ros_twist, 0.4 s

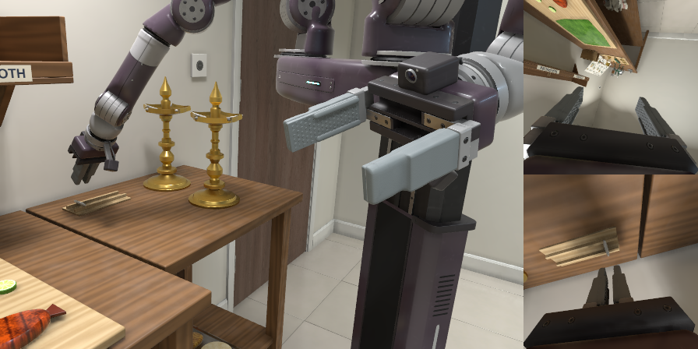R 557 -363 89, 39 -43 -82, 80 59 7, 13. L 293 429 331, 94 13 -31, -18 98 -13, 94. Base. Camera 447 713 403, -31 -91 -28, -95 30 5

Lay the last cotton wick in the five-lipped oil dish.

right_twist: {linear: {x: 0.000, y: 0.000, z: -0.015}, angular: {x: -0.09, y: 0.04, z: 0.09}}
right_gripper: {position: 0.013}
left_twist: {linear: {x: 0.001, y: 0.000, z: 0.000}, angular: {x: 0.00, y: 0.00, z: 0.00}}
left_gripper: {position: 0.094}
cmd_vel: {linear: {x: 0.000, y: 0.000}, angular: {z: 0.000}}
